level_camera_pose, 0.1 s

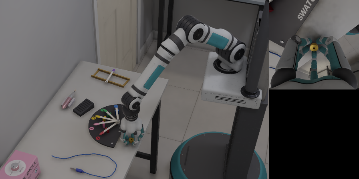R -11 1484 1360, 0 100 0, 86 0 -52, 34, tips 0 -25 146, 23 -7 147, 14 20 146, -14 20 147, -23 -8 147. Base. Camera 2300, 0 65 76, 100 0 0
R497871590500600500586500448034t500500500i500500500m500500500r500500500l500500500 B500500500

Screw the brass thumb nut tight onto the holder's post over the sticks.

R497871590500600500586500448026t500504500i495502500m497496500r503496500l505502500
